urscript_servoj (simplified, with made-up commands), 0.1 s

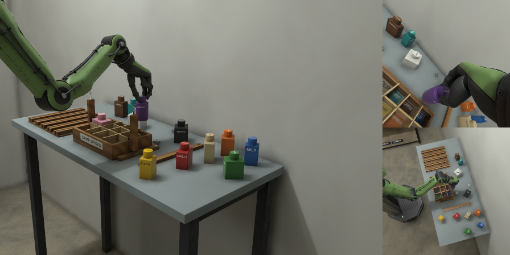R joints 26 12 98 -86 -4, 597 -274 182, -1 -23 -97, 100 -4 0, 23, tips 15 28 125, 24 66 125, 6 66 126, -10 43 56. Torso joints 849. Base. Camera -509 -1256 557, 78 53 -32, 57 -82 4
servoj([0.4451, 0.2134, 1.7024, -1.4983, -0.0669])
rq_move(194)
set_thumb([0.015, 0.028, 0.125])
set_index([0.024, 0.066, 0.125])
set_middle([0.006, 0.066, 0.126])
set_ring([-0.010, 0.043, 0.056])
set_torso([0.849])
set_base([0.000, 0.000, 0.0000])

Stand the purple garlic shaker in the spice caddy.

servoj([0.3975, 0.2401, 1.8069, -1.5635, -0.0220])
rq_move(234)
set_thumb([0.016, 0.040, 0.121])
set_index([0.023, 0.060, 0.124])
set_middle([0.006, 0.059, 0.123])
